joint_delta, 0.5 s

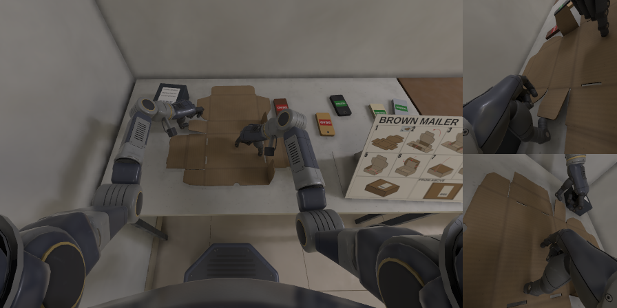R joints -1 25 -5 70 35 -76 -62, 517 -65 16, 1 1 -100, 41 91 1, 56, tips 15 -2 124, 15 94 126, 6 43 75, -10 40 66, -22 39 60. L joints 17 38 -18 48 56 -56 -74, 646 160 28, 24 -11 -97, -58 78 -23, 28, tips 14 -17 107, 16 -77 107, 6 -44 74, -10 -41 66, -21 -39 60. Torso joints 617. Base. Head 0 59. Camera 97 2 683, 51 0 -86, 0 -100 0

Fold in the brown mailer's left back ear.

R501497501482506513483462t500524500i501479500m500500494r500500495l501500496 L500493519504546495477499t504499499i500501500m500500500r500500499l500500500 T499 B500500500 E500500
